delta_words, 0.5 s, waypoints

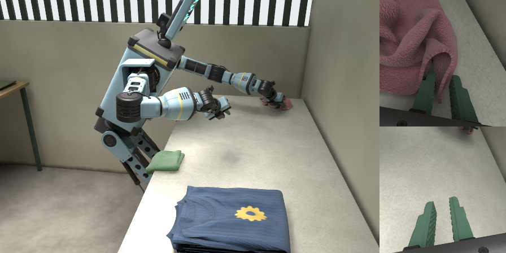R 165 561 1379, 48 55 69, 81 -58 -10, 20. L 569 709 1882, 64 67 38, 67 -25 -69, 20. Base. Camera 1540, 0 41 91, 100 0 0

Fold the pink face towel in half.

R right 0 L right 2 down 2 away 1 tipaway 0 B500500500
